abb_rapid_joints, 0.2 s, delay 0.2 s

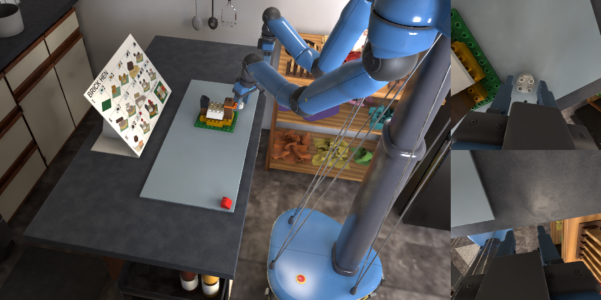R joints 41 9 104 0 -113 -41, 383 -481 999, 0 -1 -100, 0 -100 1, 41. L joints -51 33 56 -3 -76 13, 461 -245 943, 18 -15 -97, -63 -78 0, 44. Torso joints 820. Base. Camera 310 1002 1910, 12 -70 -71, -98 -19 2
T_ROB_R: MoveAbsJ [41.0,9.3,103.8,-0.4,-113.0,-41.2], vmax, fine, tool0;
T_ROB_R: g_MoveTo 41.4;
T_ROB_L: MoveAbsJ [-51.4,33.0,56.4,-2.8,-76.1,12.7], vmax, fine, tool0;
T_ROB_L: g_MoveTo 44.4;
Set_torso [820.1];
Set_base [0.0,0.0,0.0];

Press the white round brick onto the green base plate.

T_ROB_L: MoveAbsJ [-51.5,33.0,55.8,-3.0,-75.3,12.8], vmax, fine, tool0;
Set_base [-0.1,-0.2,0.0];
